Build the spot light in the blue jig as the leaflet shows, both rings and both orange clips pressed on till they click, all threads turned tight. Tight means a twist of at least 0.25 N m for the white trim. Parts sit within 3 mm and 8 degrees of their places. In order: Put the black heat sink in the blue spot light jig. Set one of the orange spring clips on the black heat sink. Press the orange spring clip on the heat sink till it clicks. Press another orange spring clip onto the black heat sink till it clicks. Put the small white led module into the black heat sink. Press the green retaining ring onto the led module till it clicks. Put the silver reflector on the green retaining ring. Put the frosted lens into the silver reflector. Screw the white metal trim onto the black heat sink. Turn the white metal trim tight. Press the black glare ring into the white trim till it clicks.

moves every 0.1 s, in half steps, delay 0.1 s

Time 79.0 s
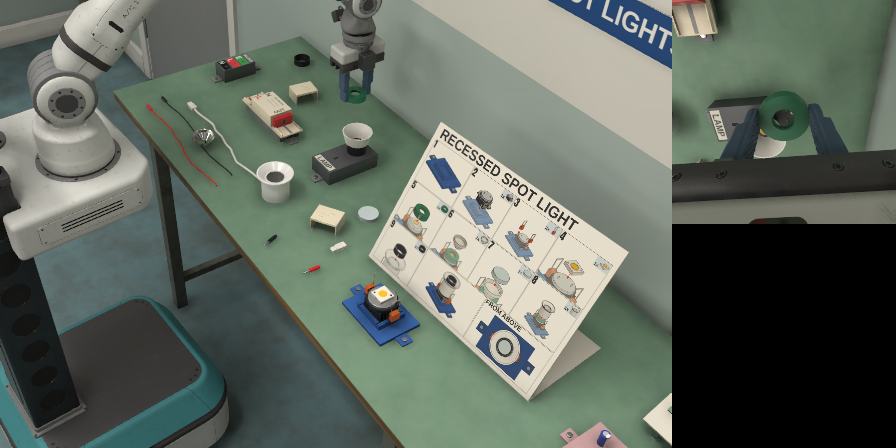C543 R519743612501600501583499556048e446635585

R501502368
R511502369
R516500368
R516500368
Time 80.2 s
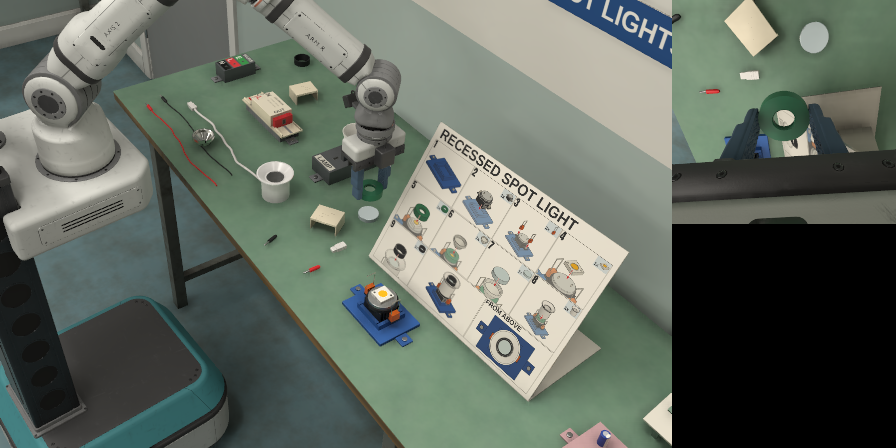C543 R526743525500600500583499556048e449634543

R516500368
R515500370
R514508374
R513522384
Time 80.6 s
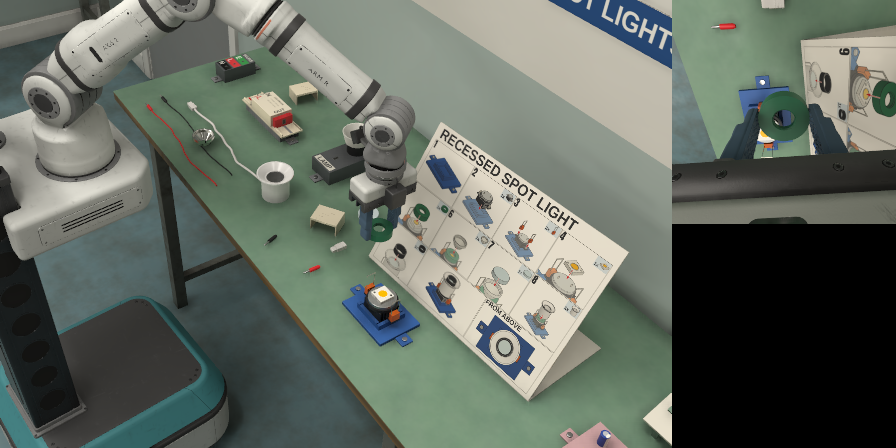C543 R529743501500600500583499556048e451640533

R510546413
R508562444
R504560474
R503544490500500500500
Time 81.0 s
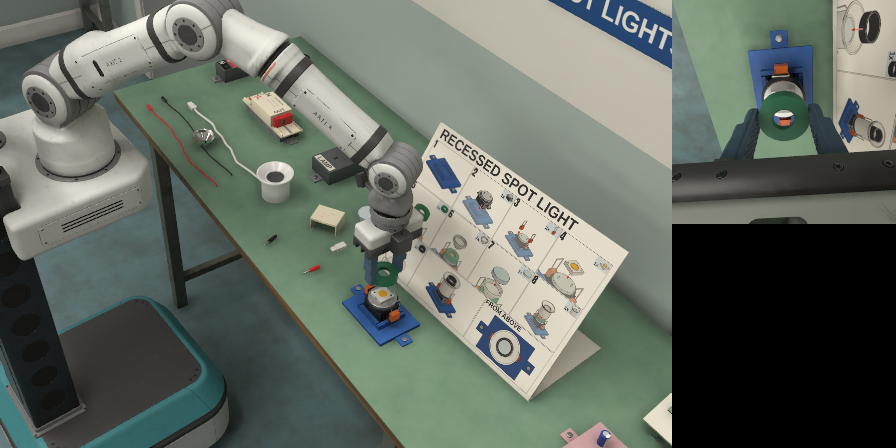C543 R531754484500600500583500556048e456653521

R500522500
hold
hold
hold
R500512500
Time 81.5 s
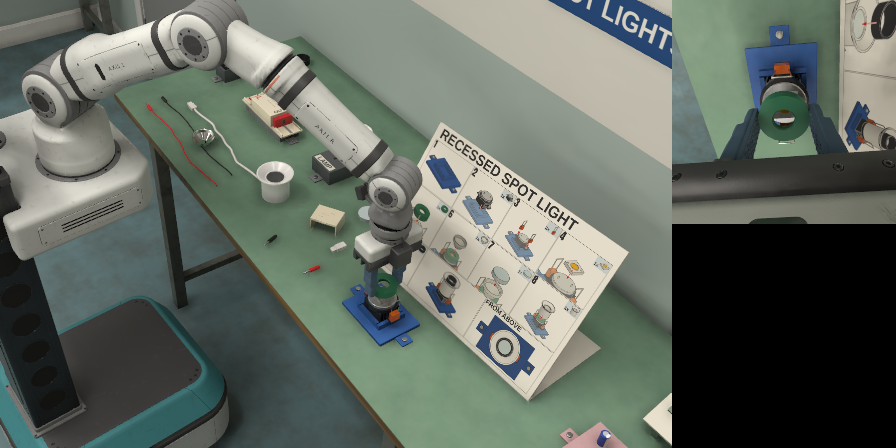C543 R531757484500600500583500556048e457654520

R501524503
R501528503
R500522500
R498522499
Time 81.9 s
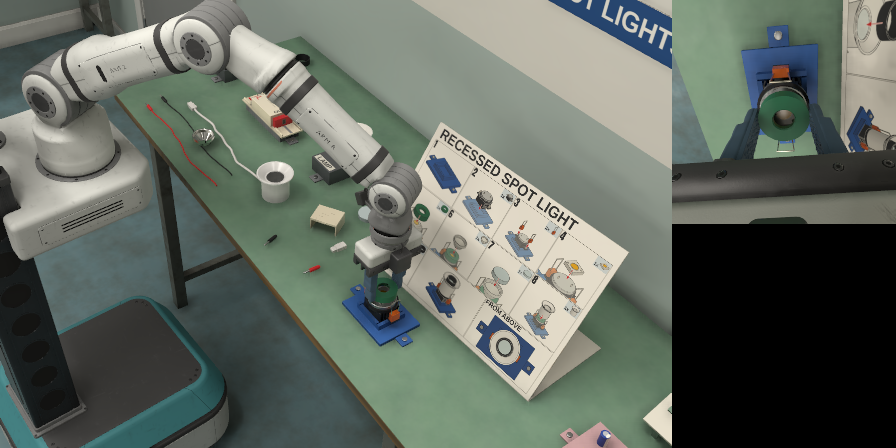C543 R531761484500600500583500556048e458656520

R500526500
R500534500
R500542500
R499544502
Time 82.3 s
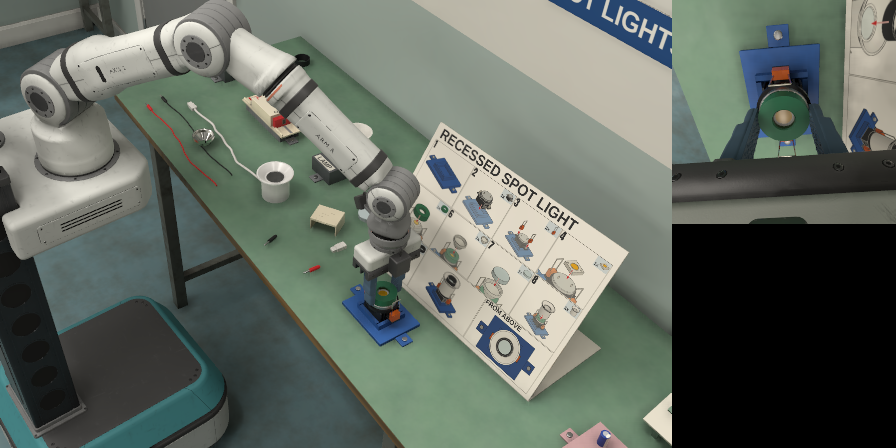C543 R531763484501600500583499556048e459657520

R499538502
R499526502
R499516502
R499506502
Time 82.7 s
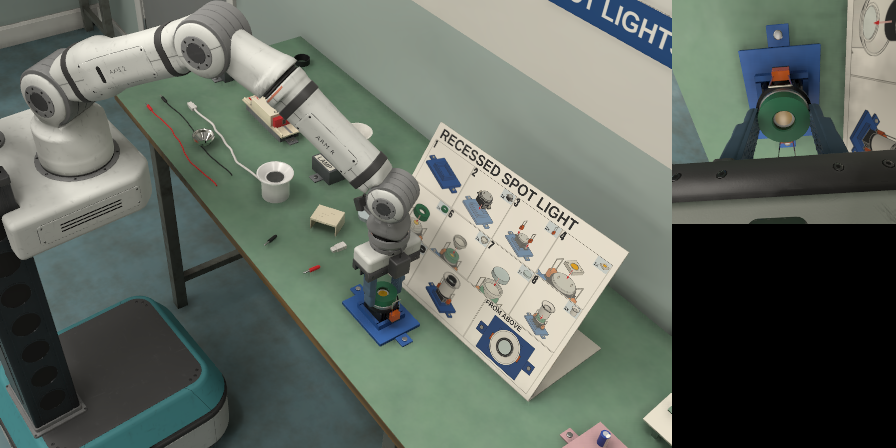C543 R531764484501600500583499556048e459658520

R499496502
R499490502
R500486500
R500488500
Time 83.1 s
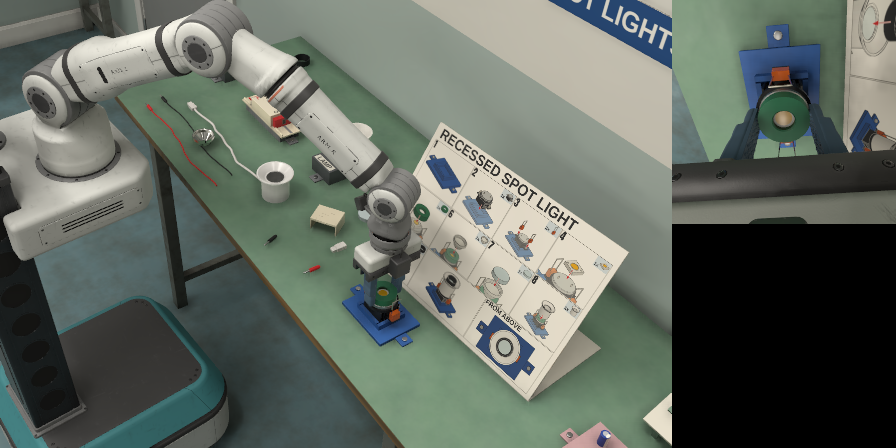C543 R531763484500600500583500556048e459657520

hold
hold
hold
R500502500
R500506500
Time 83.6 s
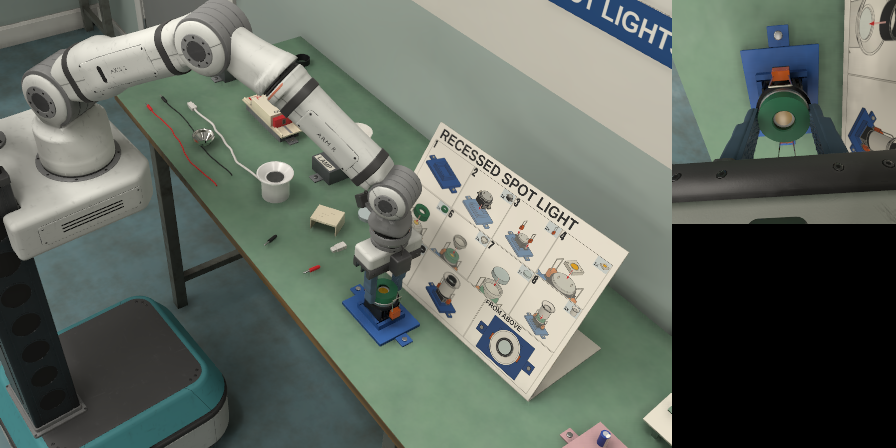C543 R531762484500600500583500556048e458656520

R499510502
R499510502500500500511
hold
hold
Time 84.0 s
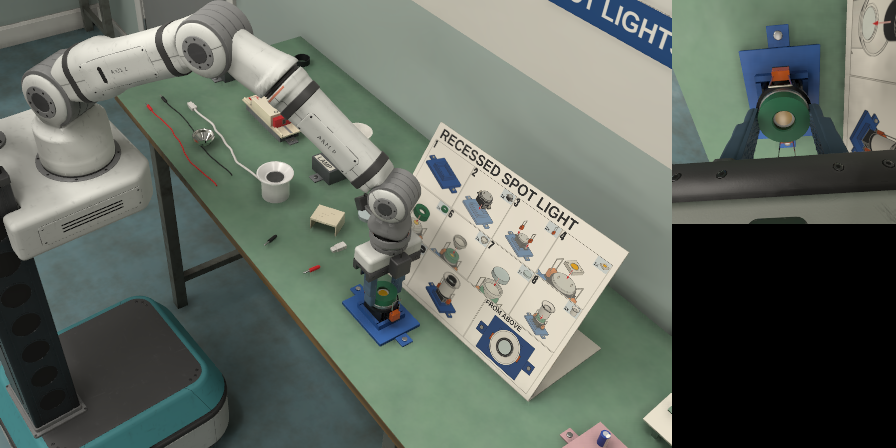C543 R531764484500600500583500556054e459657520

hold
hold
hold
R500482500
R497462501500500500505
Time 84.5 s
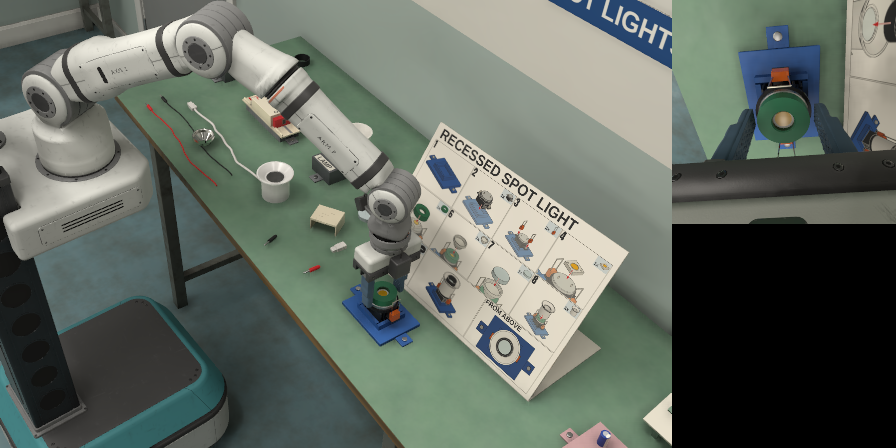C543 R531764484500600500583500556059e459657520

R490436511
R477428526
R456444557
R435472584
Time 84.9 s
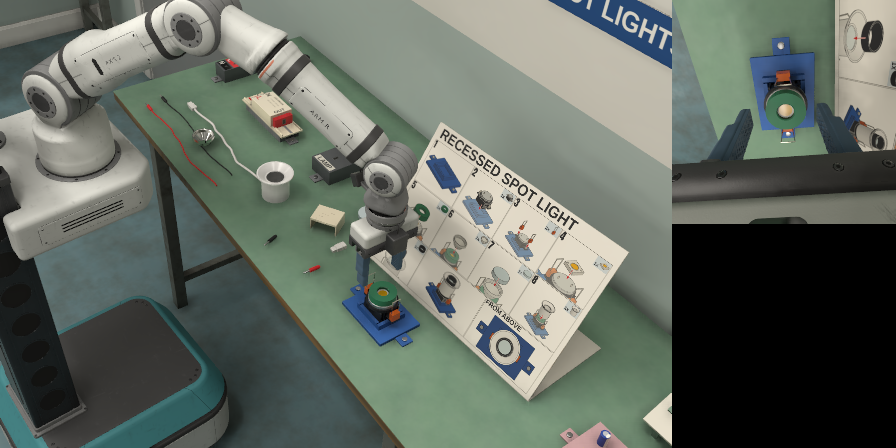C543 R528751488500600500583500556064e455649523

R423490599
R420496602
R420500602
R421500600
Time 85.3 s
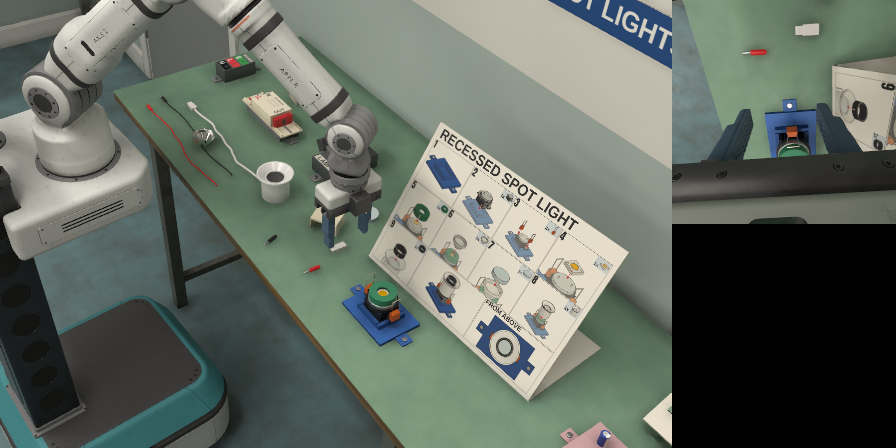C543 R512749508500600500583500556064e444633533

R423500601
R423500601
R421500600
R421500600
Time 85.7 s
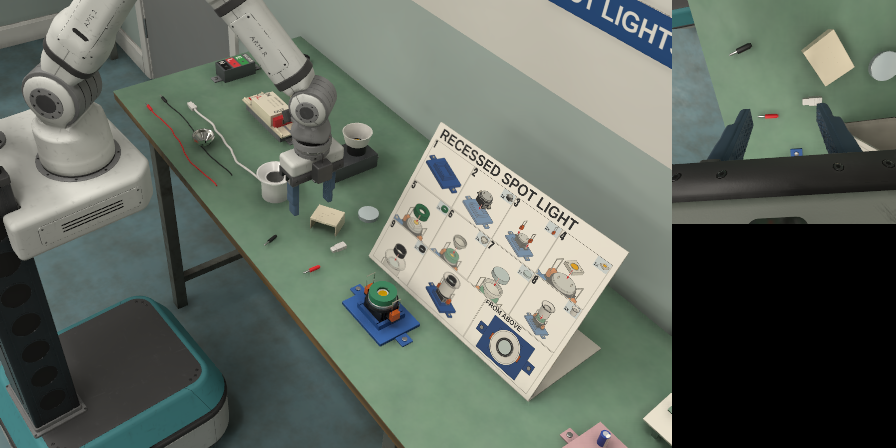C543 R494749533500600500583500556064e432621547

R423500601
R423500601
R423500601
R421500600
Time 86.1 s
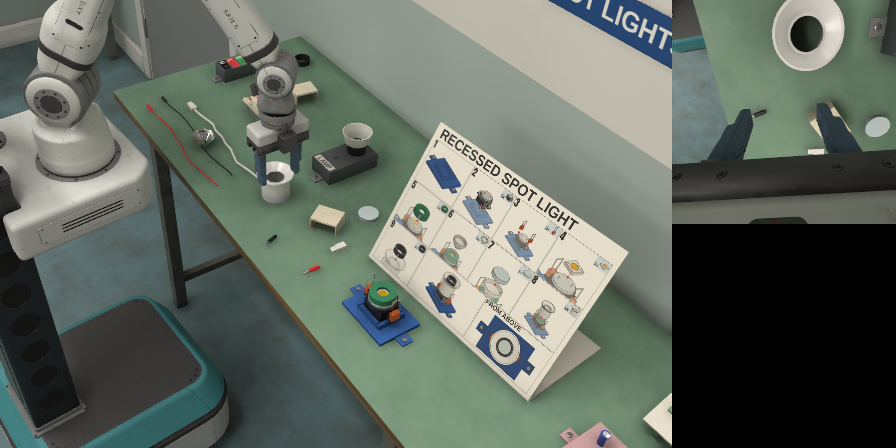C543 R477749554500600500583500556064e421615557

R423500601
R423500599
R423500599
R423498601
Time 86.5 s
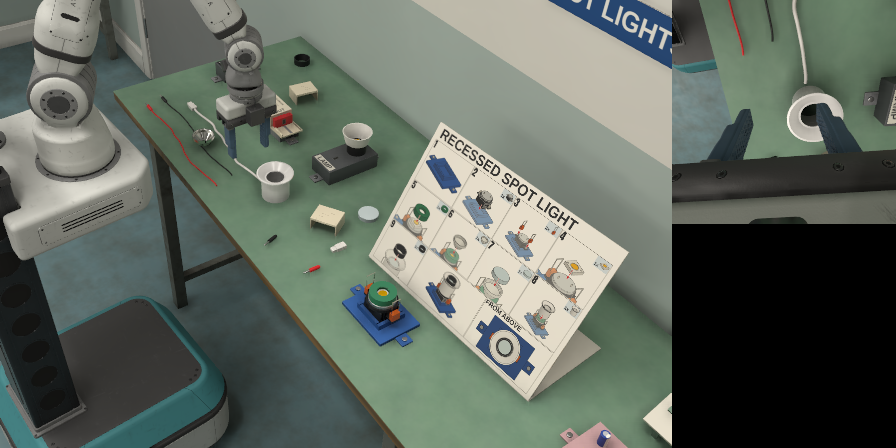C543 R461749575500600500583500556064e411611565

R425498602
R425500602
R425500602
R426502598502500501500
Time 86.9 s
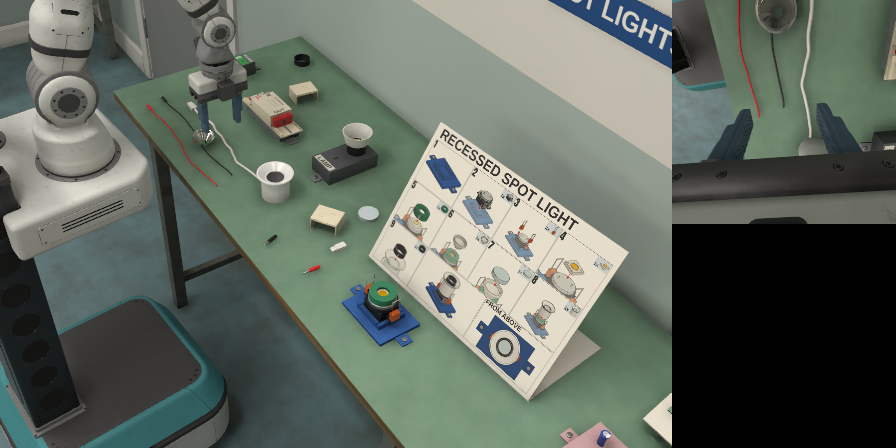C543 R444749596500600500583500556064e403609572

R439518583
R454534563
R477540539
R492534518
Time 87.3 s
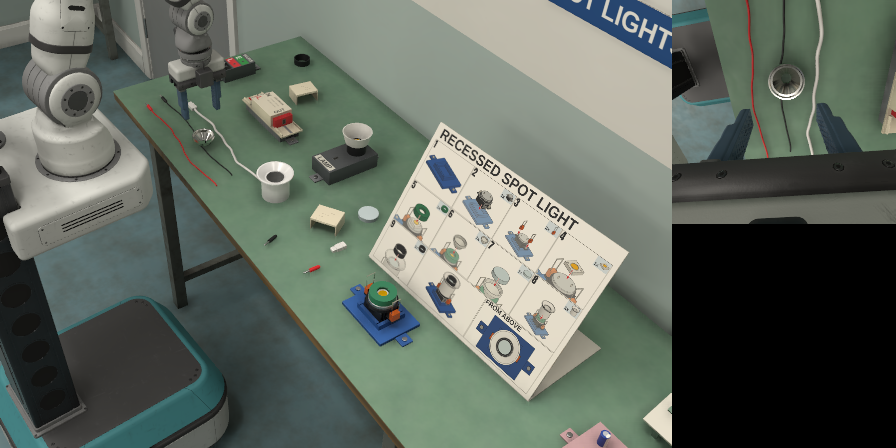C543 R434754610500600500583500556064e404611581

R498520506
hold
hold
hold
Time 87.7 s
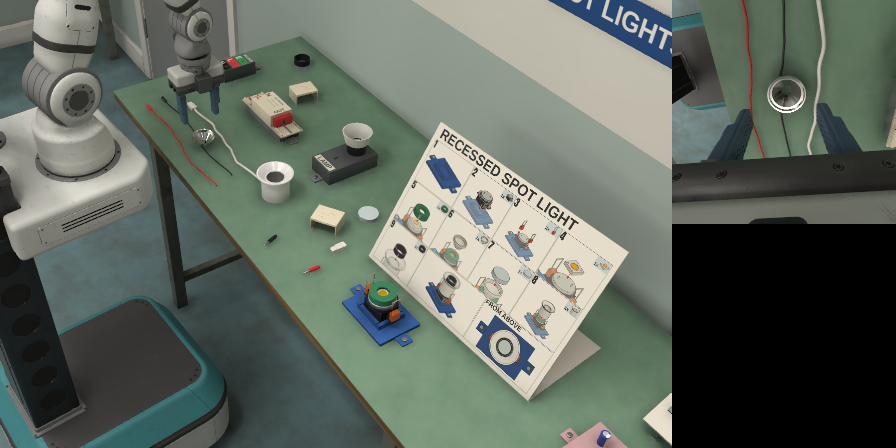C543 R434757610500600500583500556064e406613584

R502514501
R503528503
R503542505
R503550505
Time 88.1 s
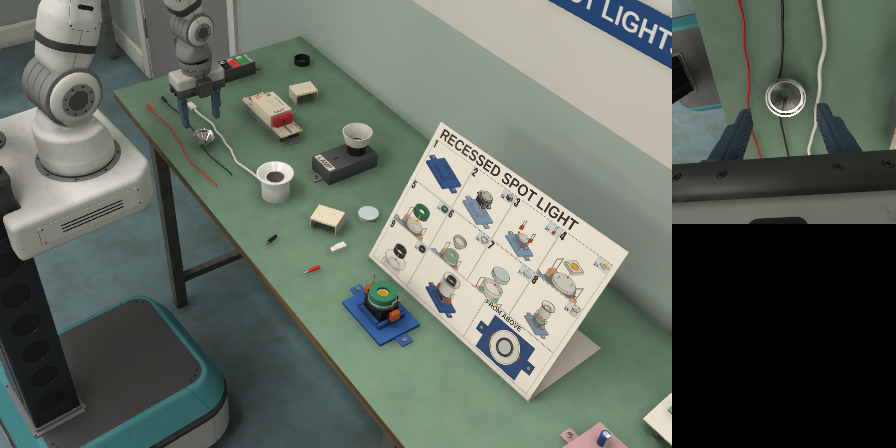C543 R434762611500600500583500556064e411615588

R501550503
R502542501
R500530500
R500520500
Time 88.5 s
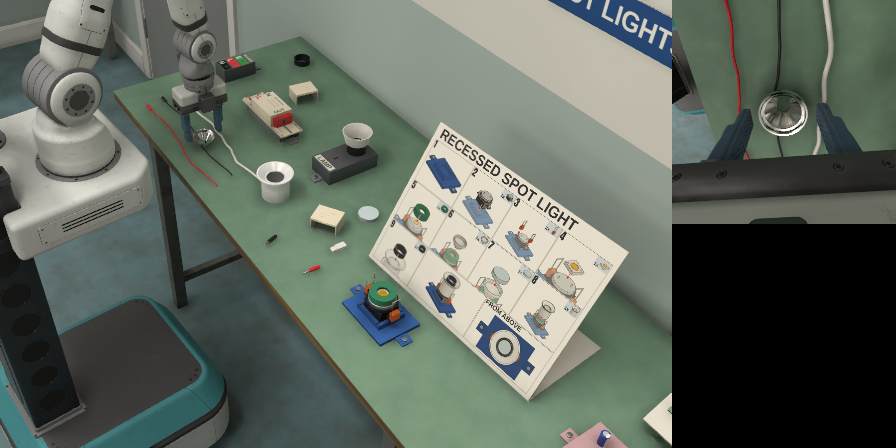C543 R435771611500600500583500556064e417620595

R500510500
R500504500
hold
R500500500500500500495
hold
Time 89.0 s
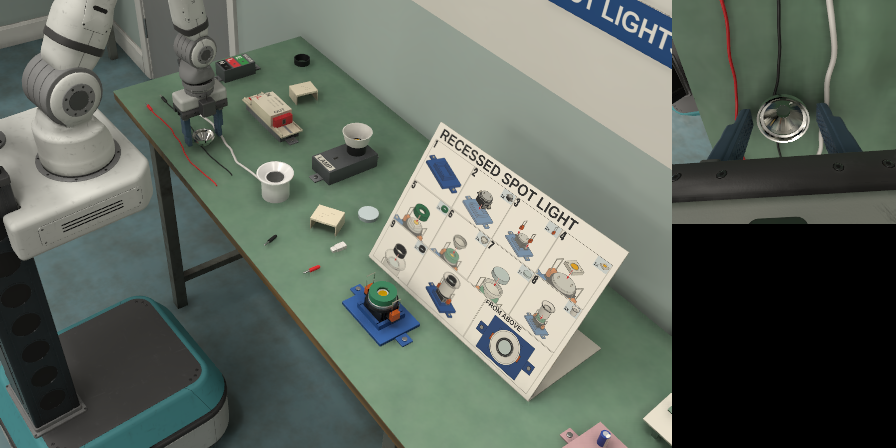C543 R435773611500600500583500556064e420623597

hold
hold
R500500500500500500495
hold
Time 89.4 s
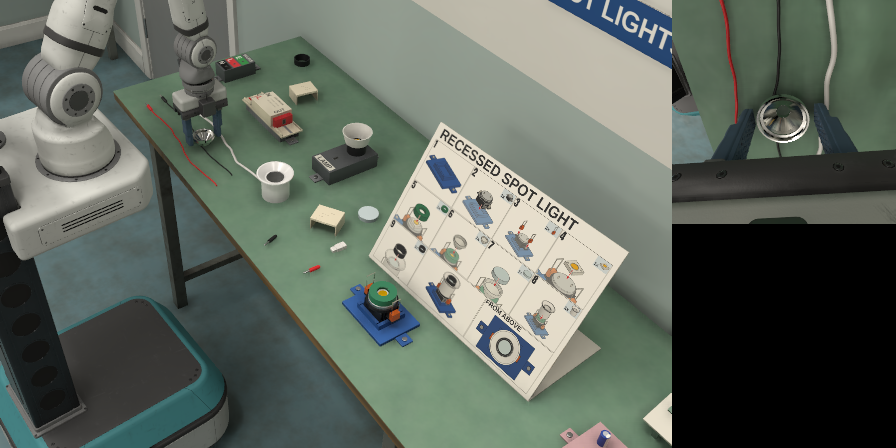C543 R435773611500600500583500556055e420623597

R500500500500500500495
hold
R500498500500500500495
hold
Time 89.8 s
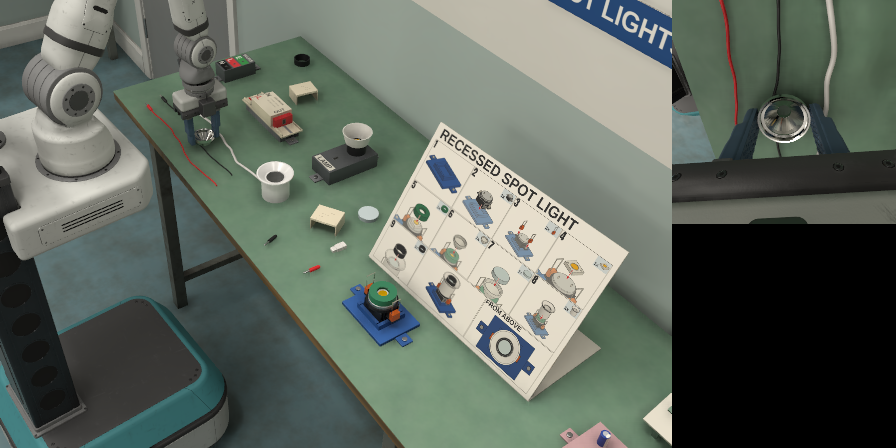C543 R435773611500600500583500556050e420623597

hold
hold
R500482500
R501460498500500500505
R502432492
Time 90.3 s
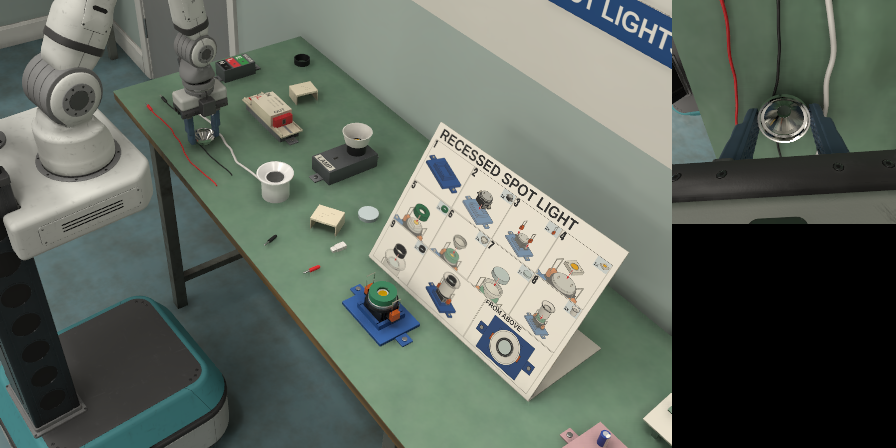C543 R435770611500600500583500556049e417620594

R509414484
R530408461
R549420434
R567448412
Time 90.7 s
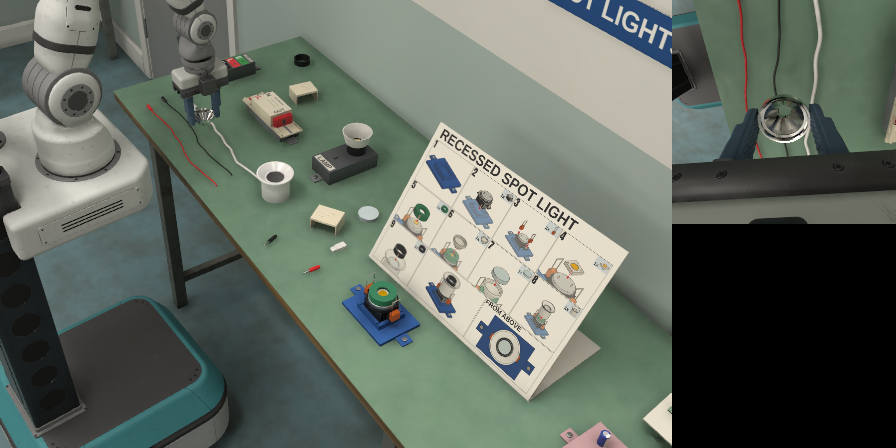C543 R437755607500600501583500556049e406612581

R576476403
R580494398
R580500396
R581502394
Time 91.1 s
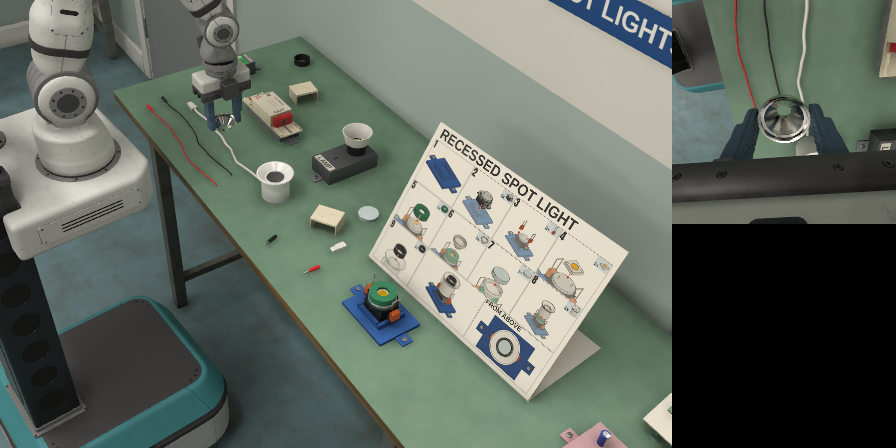C543 R452747588500600501583500556049e406610569

R581502394
R581502394
R580502396
R581502394
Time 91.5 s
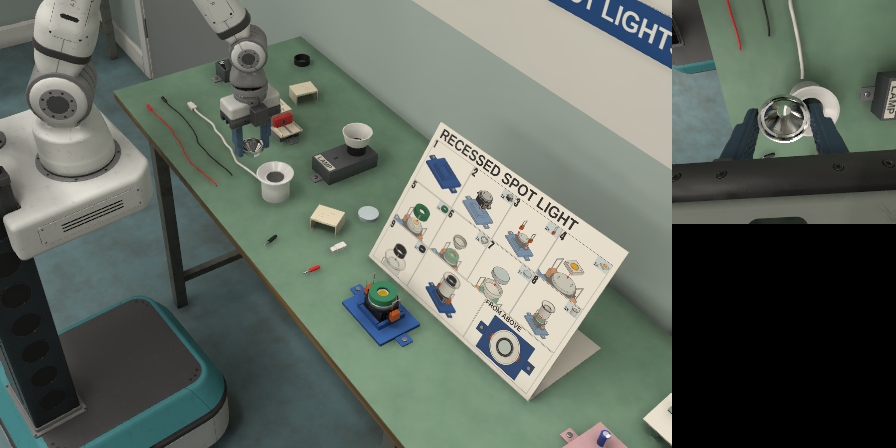C543 R471747563500600501583500556049e418613559

R581502394
R581502394
R581504394
R583504395
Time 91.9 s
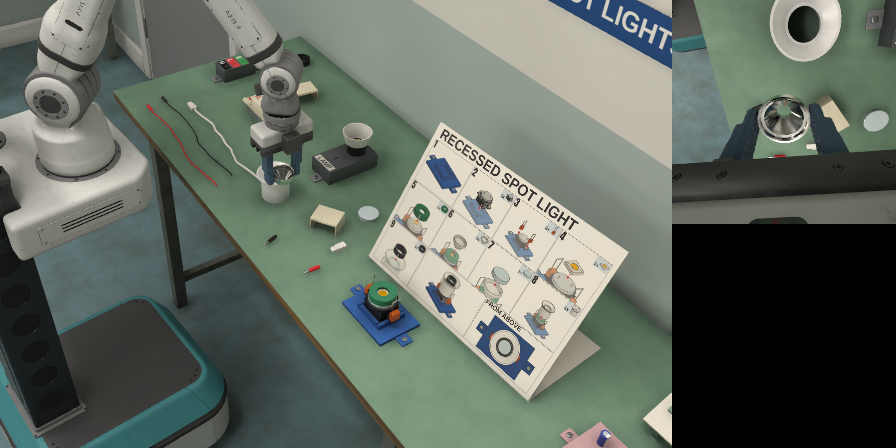C543 R487747541500600501583500556049e428619549

R583502395
R581502394
R581502394
R581504394
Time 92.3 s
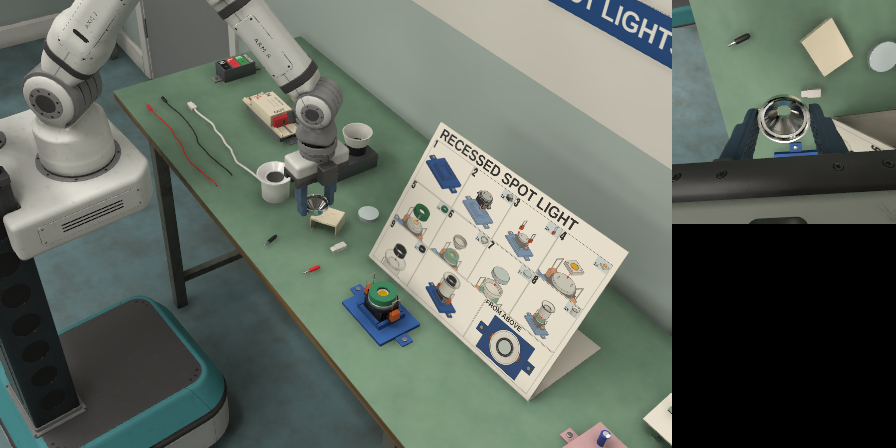C543 R504747519500600501583500556049e439627539

R580502396
R580502396
R579502400
R569508411
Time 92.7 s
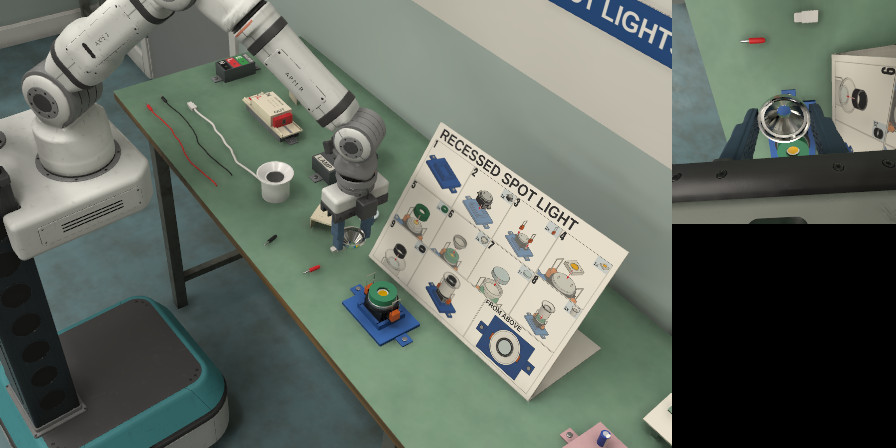C543 R519747500500600501583500556049e447637530

R556516426
R536524455
R517530480
R505520497
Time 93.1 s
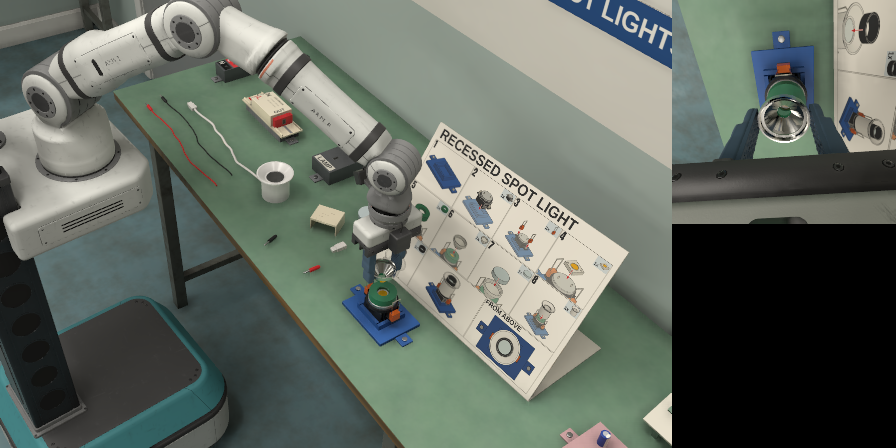C543 R531751484500600501583500556049e455651521

hold
R500500500
hold
hold
R499508502
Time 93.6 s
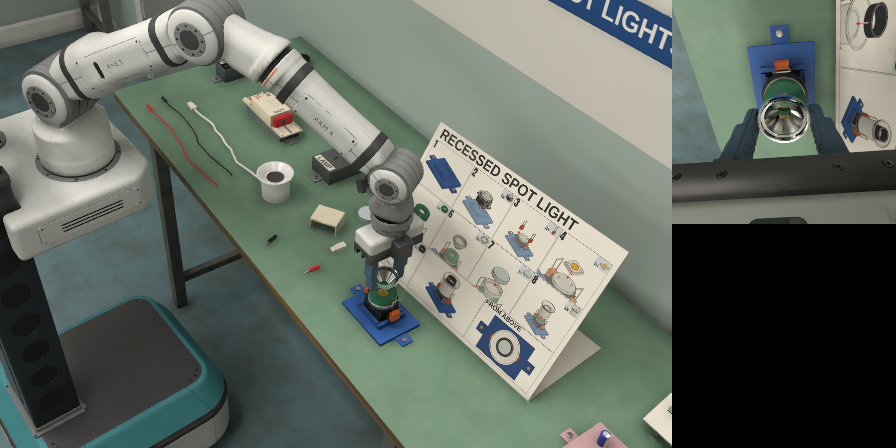C543 R531753484500600500583499556049e456652521

R501516503
R501520503
R499518502
R497516501
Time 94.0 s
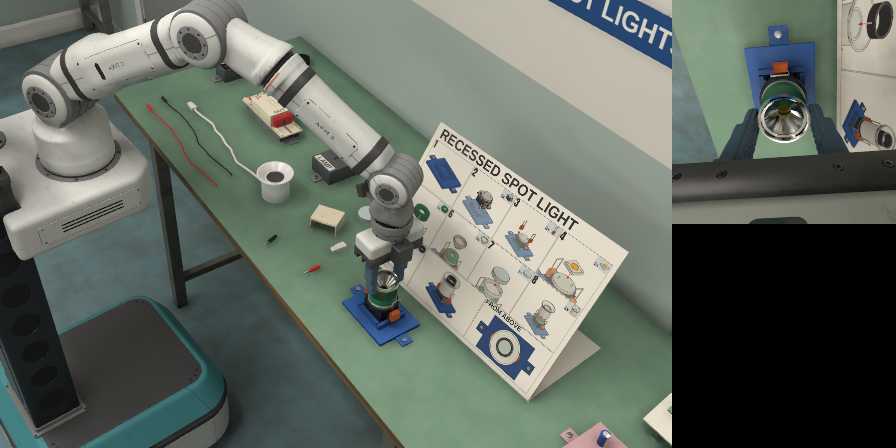C543 R531756484500600500583500556049e457654521

R500514500
hold
R500502500
hold
hold
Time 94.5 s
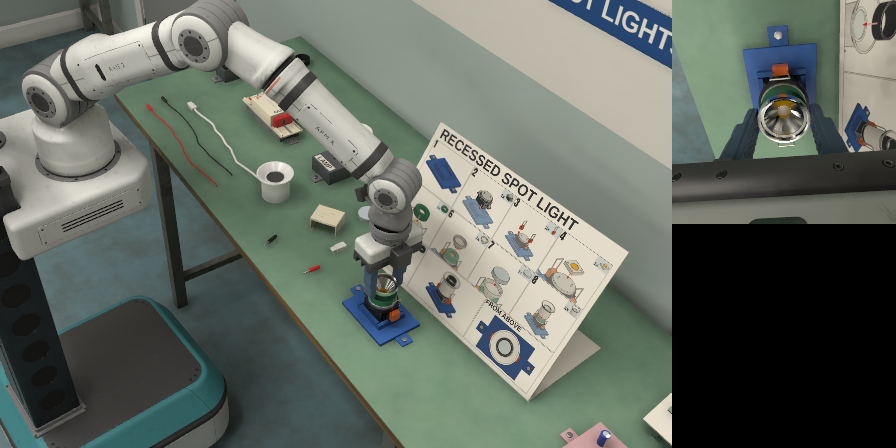C543 R531758484500600500583499556049e458655520

R500502500500500500510
hold
hold
hold
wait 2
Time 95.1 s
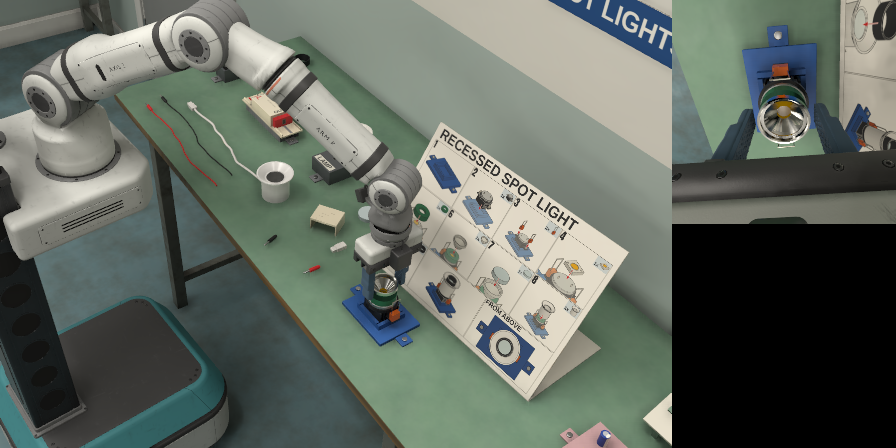C543 R531759484500600500583499556059e458655520

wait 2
R500480500
R496460505500502500500
R479450525500510500500
R462454551500522500500
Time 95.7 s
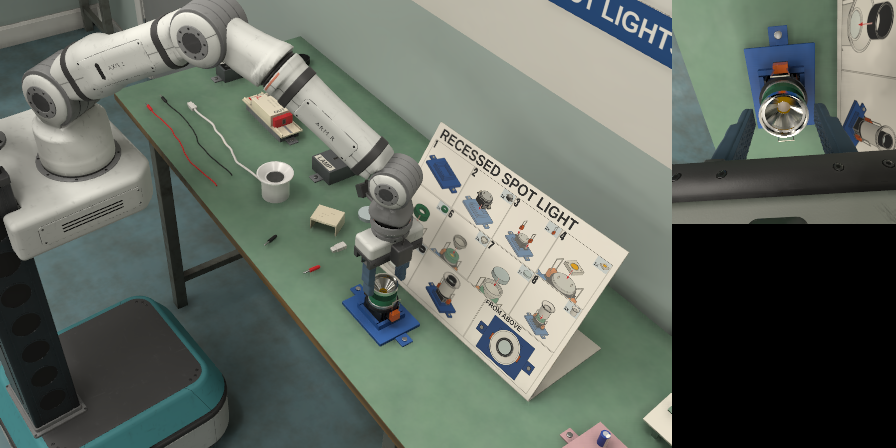C543 R531755484501600500583499556059e456653521

R459470586500538500500
R465488613500552500500
R477500627499558502500
R487500630499560502500
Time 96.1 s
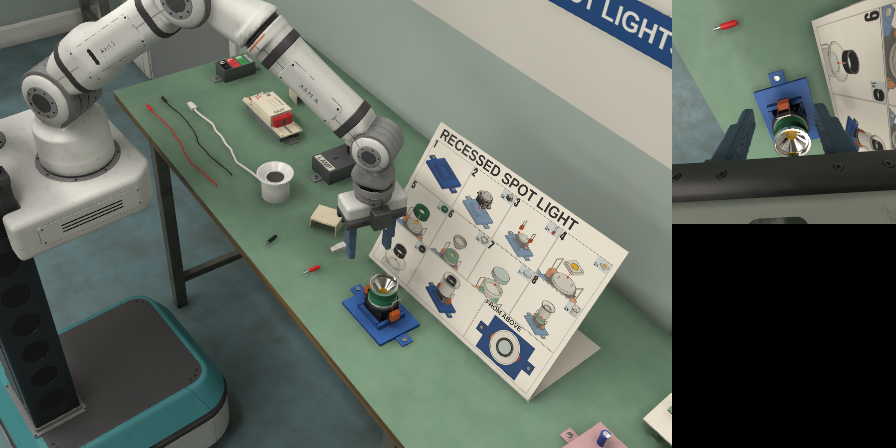C543 R524748501501600500594499533059e450640531

R493500630502562501500
R495500631502562501500
R504500630500560500500
R515502623500558500500
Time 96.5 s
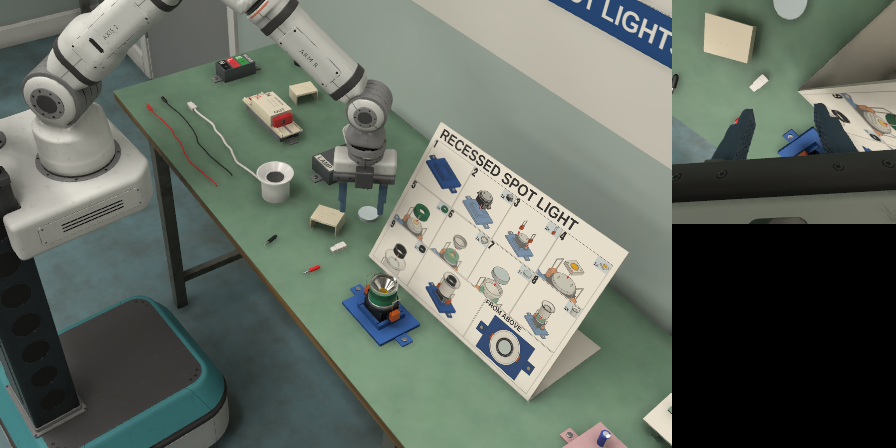C543 R522748528500600500599500489059e448634544

R528514600501544498500
R535528573502528501500
R525538540502514501500
R512536514
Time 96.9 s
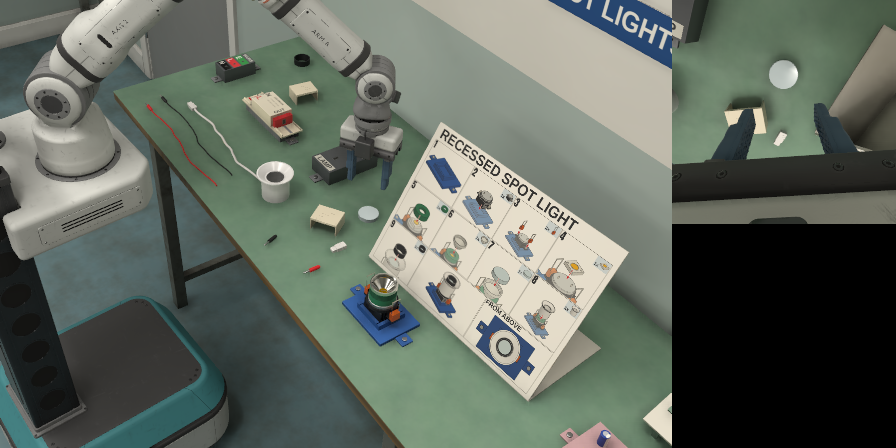C543 R527751550500600500591500458059e452636555

R502520501
hold
hold
R498500499
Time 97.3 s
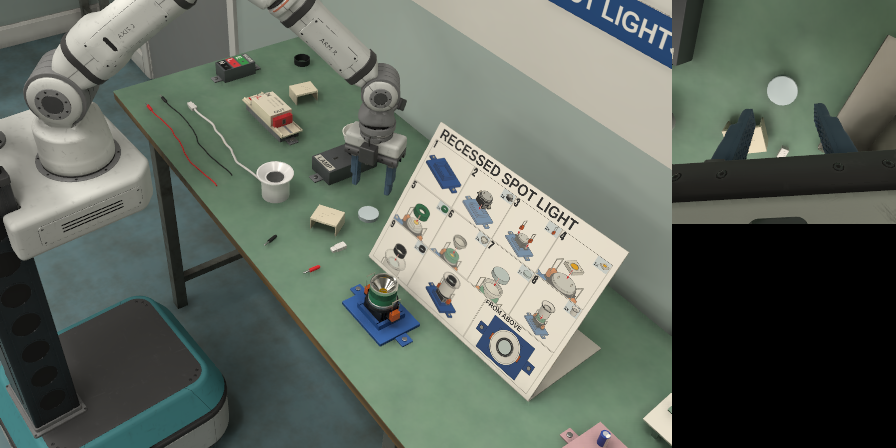C543 R528756552500600500590500456059e455639555

R500502500
R500514500
R499530502
R497544501
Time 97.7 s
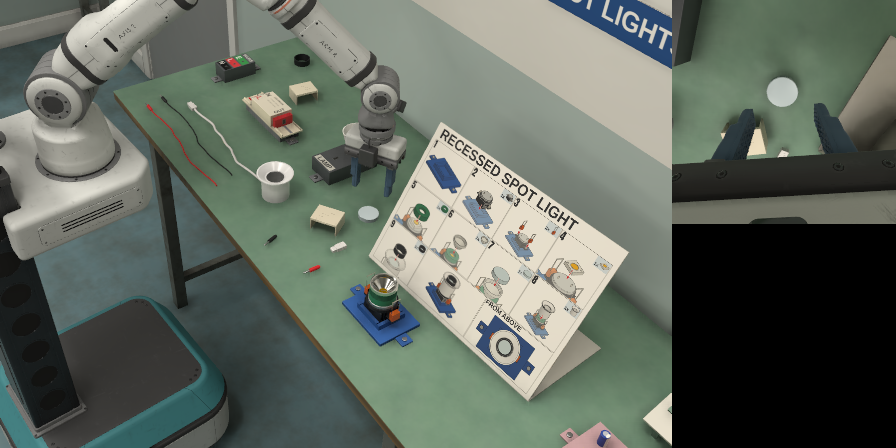C543 R528759552500600500590500456059e456641555

R497552501
R497556501
R499554502
R499542502
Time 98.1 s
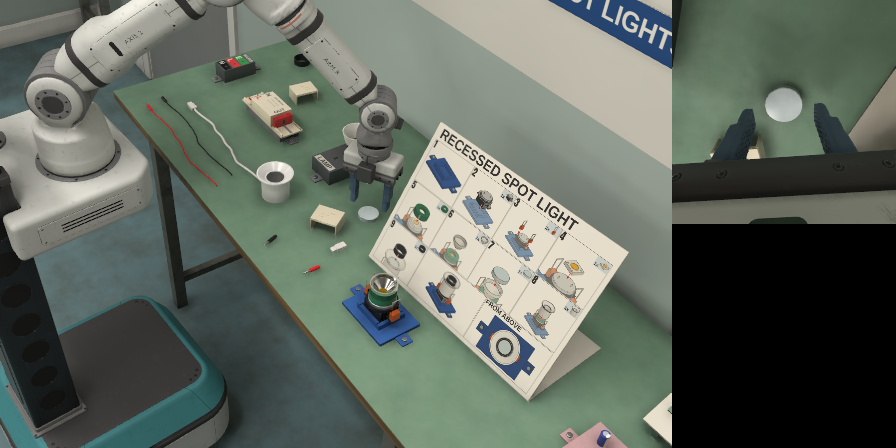C543 R528769552500600500590500456059e460645555

R500528500
R500514500
hold
hold
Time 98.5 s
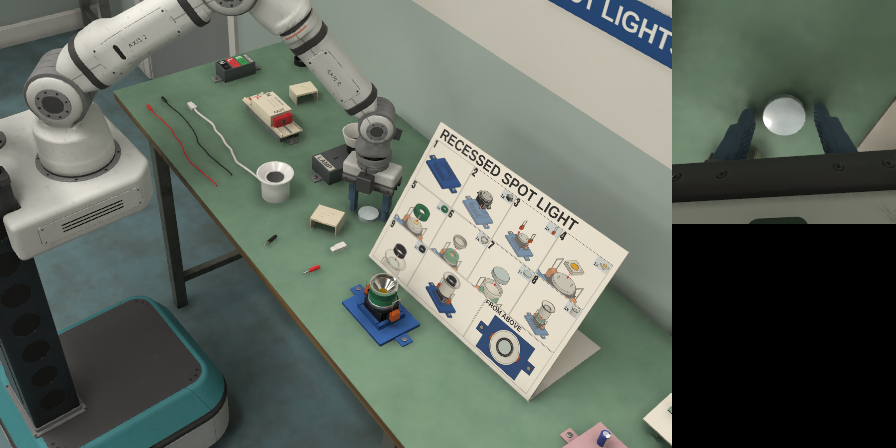C543 R528775552500600500590500456059e462649555

R498498499500500500495
hold
hold
R501500498500500500495
R500500500500500500495
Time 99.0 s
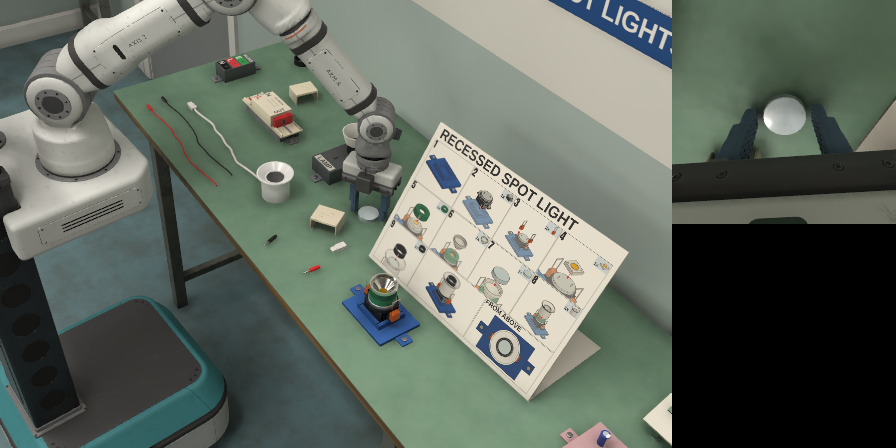C543 R527775552500600500590500456054e462648555

R500500500500500500495
R500500500500500500495
R500500500500500500495
R500500500500500500495
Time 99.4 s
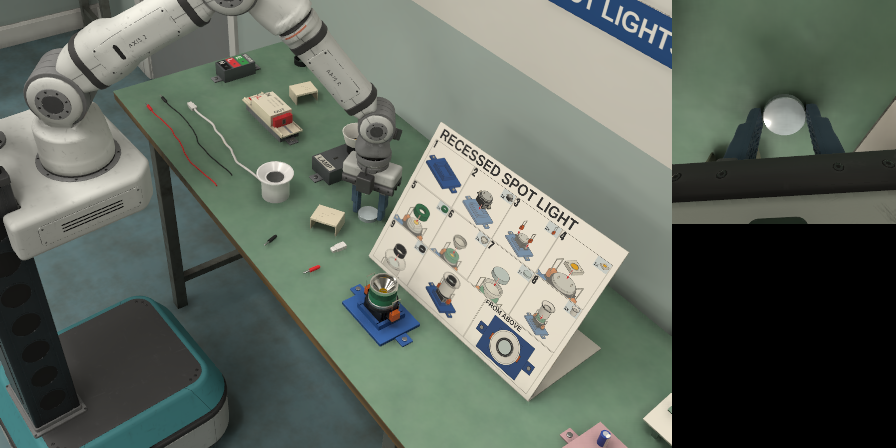C543 R528775552500600500590500456044e462649555

hold
R500500500500500500495
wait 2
R500482500
R500460500
